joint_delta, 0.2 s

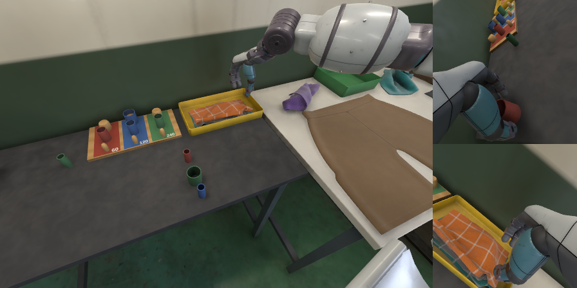R joints 113 79 -85 110 66 -56 37, 718 -461 128, 0 0 -100, 100 0 0, 52, tips 21 22 153, 30 94 154, 6 94 154. L joints 100 58 -72 72 110 -60 -77, 850 426 42, 25 6 -97, -24 97 0, 59, tips 21 -18 154, 30 -97 155, 6 -97 154. Torso joints 383. Head -32 49. Camera 219 -41 531, 56 -35 -75, -52 -85 0

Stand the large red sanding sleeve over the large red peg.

R500500500500500500500501t500500500i500500500m500499500 L500500500500500500500489t500493500i500504500m500505500
